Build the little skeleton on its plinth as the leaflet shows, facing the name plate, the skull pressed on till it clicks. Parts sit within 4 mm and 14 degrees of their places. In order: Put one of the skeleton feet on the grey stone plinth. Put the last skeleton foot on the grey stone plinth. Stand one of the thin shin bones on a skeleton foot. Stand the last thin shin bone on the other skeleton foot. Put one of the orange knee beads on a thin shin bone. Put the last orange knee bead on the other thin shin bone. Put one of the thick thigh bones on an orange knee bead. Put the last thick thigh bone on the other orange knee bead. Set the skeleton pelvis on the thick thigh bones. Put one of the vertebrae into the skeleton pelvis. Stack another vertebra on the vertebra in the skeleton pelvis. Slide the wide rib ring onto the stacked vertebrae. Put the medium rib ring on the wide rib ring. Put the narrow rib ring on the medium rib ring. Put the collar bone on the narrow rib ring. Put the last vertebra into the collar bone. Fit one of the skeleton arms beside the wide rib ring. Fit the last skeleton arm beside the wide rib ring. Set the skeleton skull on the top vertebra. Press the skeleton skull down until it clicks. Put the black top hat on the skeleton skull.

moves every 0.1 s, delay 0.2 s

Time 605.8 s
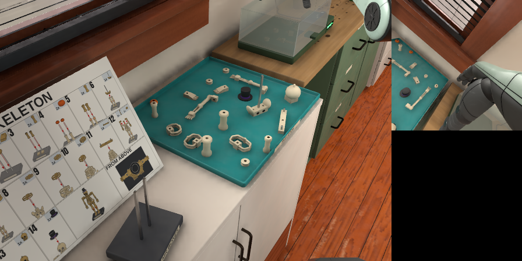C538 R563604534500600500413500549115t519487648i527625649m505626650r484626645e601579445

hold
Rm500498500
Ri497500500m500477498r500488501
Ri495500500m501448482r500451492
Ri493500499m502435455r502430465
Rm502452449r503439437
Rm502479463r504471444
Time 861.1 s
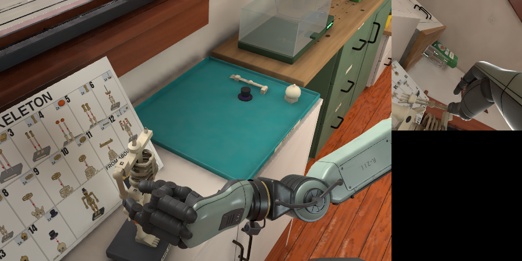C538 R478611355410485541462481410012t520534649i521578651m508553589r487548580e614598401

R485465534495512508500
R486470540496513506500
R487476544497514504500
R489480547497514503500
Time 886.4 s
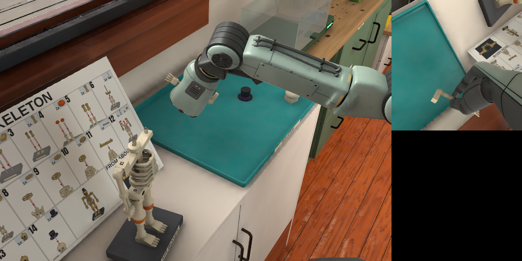C538 R499635457493544590448575460000t520544649i522568651m508553580r487550570e597598399

R501497486509490492500
R500497489507492494500
R500498492505494495500
R500498493504495495500
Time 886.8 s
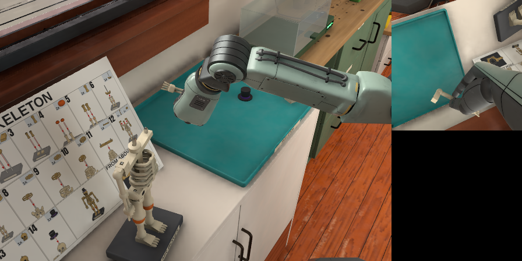C538 R499633451484533593464586463000t520544649i522568651m508553580r487550570e599598398

R500498493504495496500
R500499496503497498500
R500500499
hold
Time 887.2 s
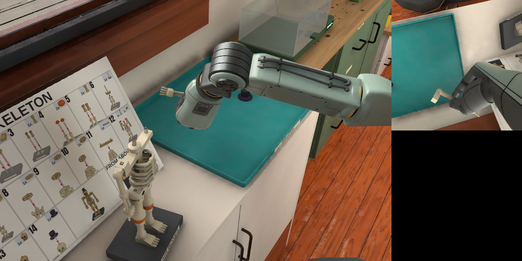C538 R499632448479528594471590466000t520544649i522568651m508553580r487550570e599598398

hold
R500499497502498498500
R500498493504495496500
R500498492505494495500
R501498492505494495500
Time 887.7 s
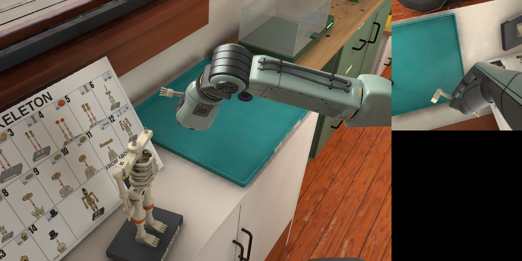C538 R498632447477527594474591468000t520544649i522568651m508553580r487550570e600598397

R501497489507493494500
R501496487509491492500
R500496485510490491500
R500496485510489490500
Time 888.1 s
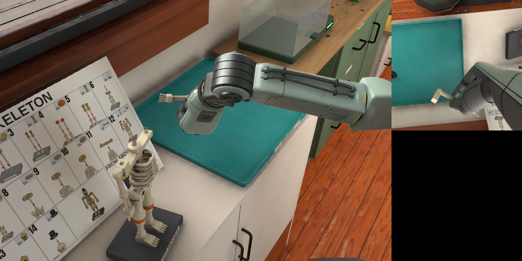C538 R498630443469520593485596475000t520544649i522568651m508553580r487550570e601598397

R500496485510489490500
R500495485511490491500
R500495485511490491500
R500496485511490490500
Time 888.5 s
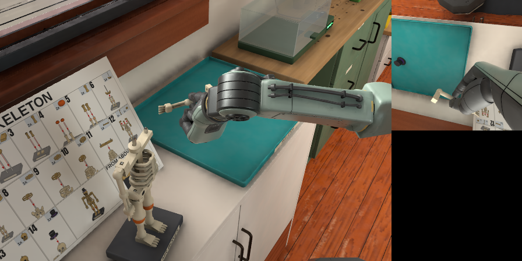C538 R498628436456511589503599489000t520544649i522568651m508553580r487550570e602599396

R500496485512491490500
R500496486512491491500
R500495486511491491500t500506498
R500495485512491491500
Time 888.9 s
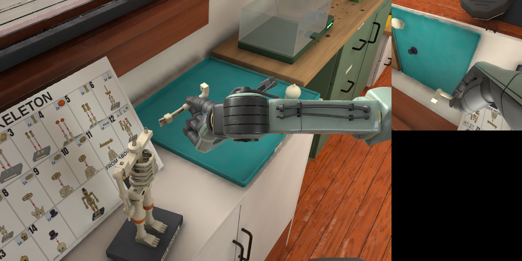C538 R497626429444502583518598509000t520544649i522568651m508553580r487550570e603599396

R499495485512492491500
R499496485512492491500
R499496484513492490500
R499495485513492490500
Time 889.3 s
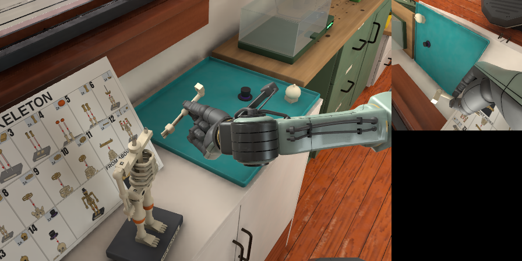C538 R497623422434497575529591529000t520544649i522568650m508553580r487550570e603599396

R499495485513493491500
R499495485513493492500
R498495484513493491500
R498495484514494491500
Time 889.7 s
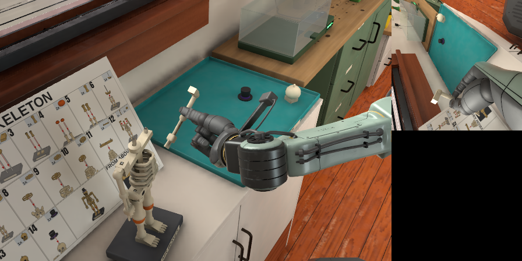C538 R496621414424493565536578551000t520544649i522568650m508553580r487550570e603599395

R498495484514494491500
R498495484514495491500
R497495484515495492500
R497495484515496492500
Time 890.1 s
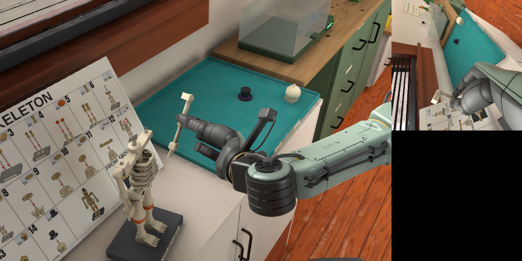C538 R495619407417492556540560569000t520544649i522568650m508553580r487550570e601598394

R497495483515496491500
R495495483515496491500
R495496484515498492500
R494496485514499492500
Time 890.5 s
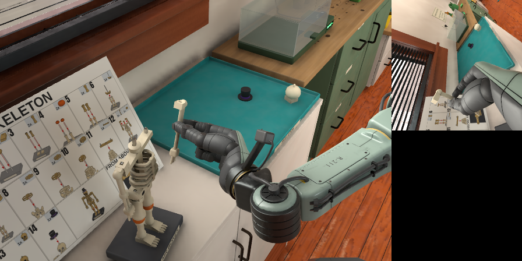C538 R493617399413491548542536583000t520544649i522568650m508553580r487550570e598598391

R493497487512499493500
R494498492510499495500
R495499495507500496500
R496500498504501497500
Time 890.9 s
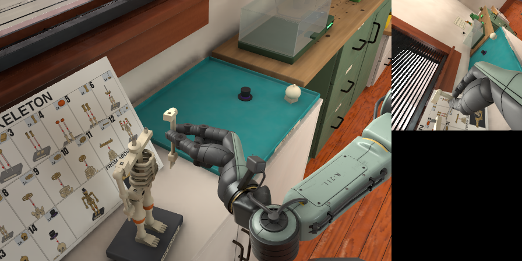C538 R491615393411492545543514589000t520544649i522568650m508553580r487550570e594597388

hold
R499500500
hold
hold
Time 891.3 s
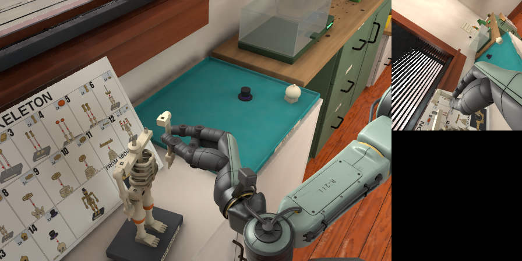C538 R489615392411492545544507589000t520544649i522568650m508553580r487550570e592597387

R496499500503500499500
R491498499505500498500
R487498498506500498500
R487499498506500498500
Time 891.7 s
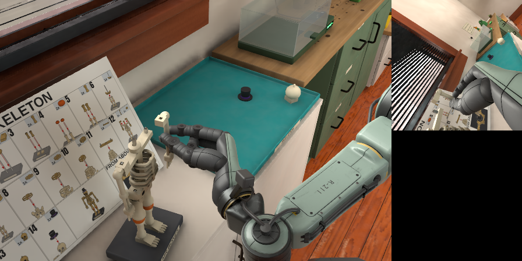C538 R487615391411492544544503590000t520544649i522568650m508553580r487550570e591597386

R490499499504500499500
R495500499503500499500
R497501500
R498501500
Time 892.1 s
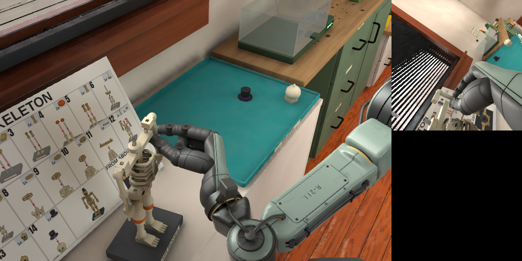C538 R483614391411490544544496590000t520544649i522568650m508553580r487550570e586596383

R499502500
R500504500
R500505501501500500500
R500504501
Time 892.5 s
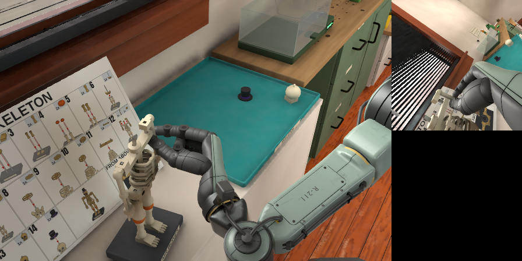C538 R482616391411490544544496590000t520544649i522568650m508553580r487550570e585595383

hold
R500501500
hold
hold
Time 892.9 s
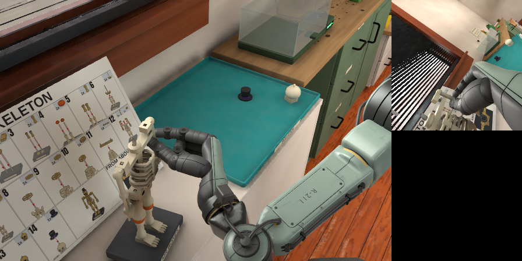C538 R482617391411490544544495589000t520544649i522568650m508553580r487550570e585595382

R500502500
R501504501
R501503501
R500501500
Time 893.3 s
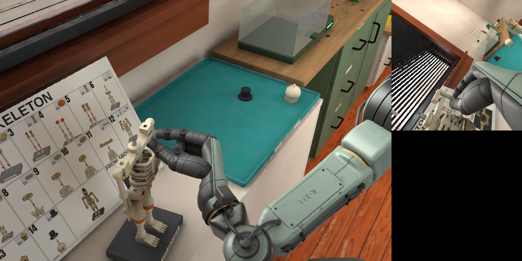C538 R482618391411490544544495589000t520544649i522568650m508553580r487550570e585595382

hold
R500500500
Rt501505499i501495498
R500500501t500502500i500498500
R501500501t500499500i500501500
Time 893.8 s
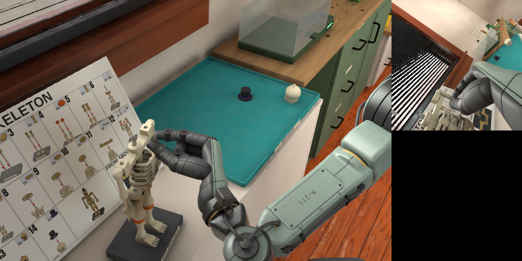C538 R482618391411490544544495589000t520544649i522568650m508553580r487550570e585595382

R501500501
R502500500t500499500i500501500
R507501499t500499500i500501500
R511501497t500497500i499503500
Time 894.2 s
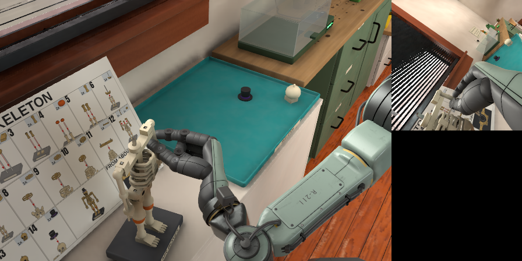C538 R483618391411490544544495589000t519542649i522569651m508553580r487550570e585595383

R513501496t500495499i499506499m500500503r500499503
R512501496m500498504r500499506
R507500497m500498505r500499507
Rt500499500m500499504r500499506
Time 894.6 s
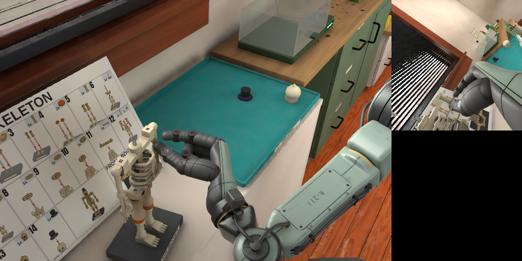C538 R488619390411490544544495590005t519539649i521573650m508553581r487550571e589596384

Rr500499504
Rm500500503
Ri500499500m500500503
Rt500498500i499502500m500501502
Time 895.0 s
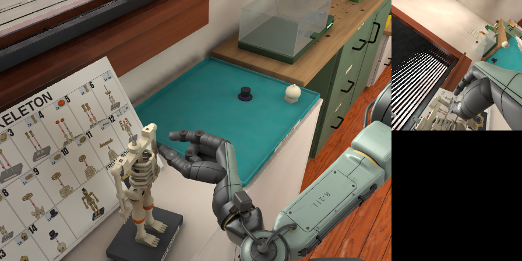C538 R489619389411490544544495589007t519537649i521576650m508551586r487548579e589596384

R502501500498500502500t500494500i499506500m500501502
R505502500497499504500t500491500i499509500m500501501
R508502502495499507500t500489500i499511500m500501501
R510502505493499509500t500489500i499511500
